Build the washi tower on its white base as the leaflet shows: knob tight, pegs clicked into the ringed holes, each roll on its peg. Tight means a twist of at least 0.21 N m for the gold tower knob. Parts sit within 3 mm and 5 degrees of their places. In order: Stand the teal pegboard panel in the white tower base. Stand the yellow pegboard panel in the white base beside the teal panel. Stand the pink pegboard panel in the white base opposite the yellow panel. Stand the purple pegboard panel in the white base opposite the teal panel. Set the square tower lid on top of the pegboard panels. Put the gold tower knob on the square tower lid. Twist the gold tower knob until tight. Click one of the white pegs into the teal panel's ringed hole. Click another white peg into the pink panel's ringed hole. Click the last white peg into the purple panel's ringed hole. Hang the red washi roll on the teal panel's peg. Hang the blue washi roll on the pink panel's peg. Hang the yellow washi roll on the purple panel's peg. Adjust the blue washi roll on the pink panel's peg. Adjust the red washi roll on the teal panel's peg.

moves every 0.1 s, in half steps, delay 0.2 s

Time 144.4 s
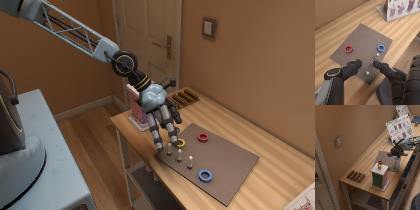C535 R515626392561577481475497403029t500473676i530624658m500525678r470624658e377505400

R530554448490528483500e495636512
R524546458493520488500e496618505
R515534470496512493500e500584500
R512522481498508497500
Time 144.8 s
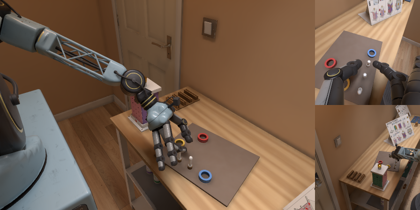C535 R522638380565567463454496411029t500473676i530625657m500525678r470625657e375534405

R507512489499504498500
hold
hold
hold
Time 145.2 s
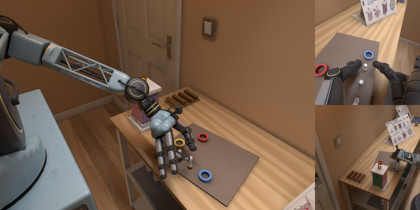C535 R524642376565564459450496414029t500473676i530625657m500525678r470625657e375546405

hold
R505520501t500503500m500497500
R508540502t500504499i500498501m500495499r500499501
R508544502t500502500i500499500m500499500r500500499
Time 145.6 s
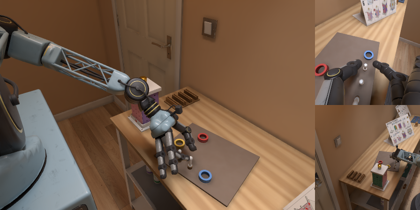C535 R524642376565564459450496414029t500473676i530625657m500525678r470625657e375546405

R504534500t500503499i500499501m500496499r500499500
R502528499t500500501i500501499m500501500r500501499
R502528499r500505496
R500522500t500499500r500505496
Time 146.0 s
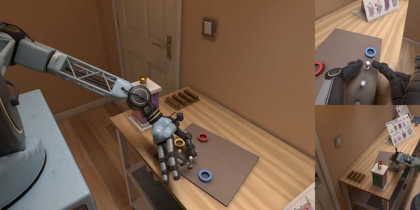C535 R525651377565564459450496414023t500476676i530624657m500522678r470621660e378552405

R500514500
R500508500i500501500
hold
hold
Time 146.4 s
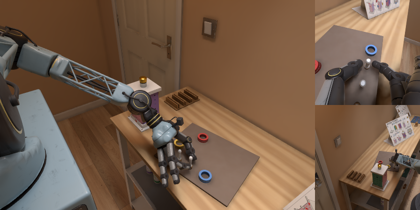C535 R526655377565564459450496414024t500475676i530624657m500523678r470624657e379556406

Rt500501500m500499500r500501499
Rt500504500m500496500
hold
Rt500504500m500496500
Rt500504500m500496500
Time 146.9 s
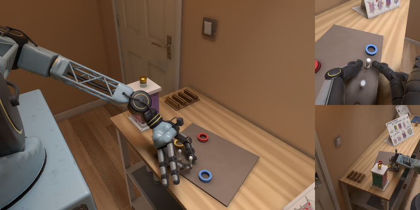C535 R526655377565564459450496414023t500476676i530625657m500522678r470623658e379556406

Rt500504500m500496500
Rt500504500m500496500
Rt500504500m500496500
Rt500504500m500496500
